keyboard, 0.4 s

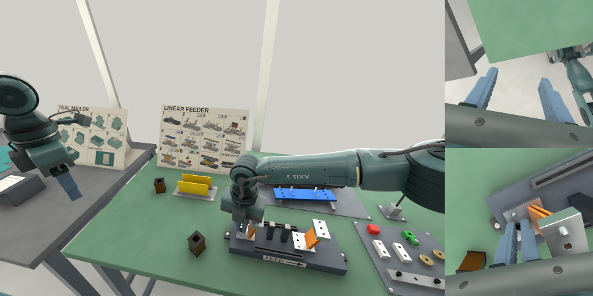R 55 454 305, 1 100 -1, 93 -1 -37, 7. L -346 276 283, 0 100 1, 80 0 -60, 58. Base. Head 11 31. Camera 511, 0 52 86, 100 0 0

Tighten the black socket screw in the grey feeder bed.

R> z15
